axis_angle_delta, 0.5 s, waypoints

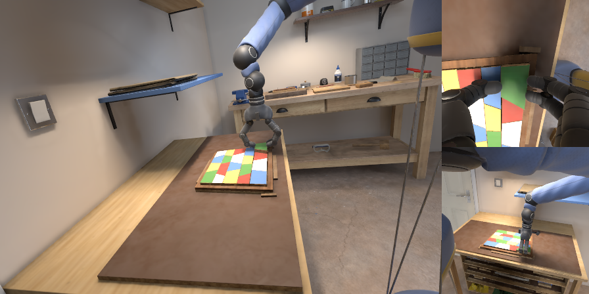R 496 -475 52, 0 -1 -100, -95 32 0, 43, tips 0 -36 159, 15 29 160, -15 30 160. Base. Camera 718 419 388, -6 -94 -32, -98 11 -16

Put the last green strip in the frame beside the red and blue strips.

position: 0.1 0.1 -1.2; gripper: 2.8; thumb: 0.0 0.6 -0.2; index: 0.0 -0.6 -0.2; middle: 0.0 -0.4 -0.1
base: 0.0 0.0 0.0
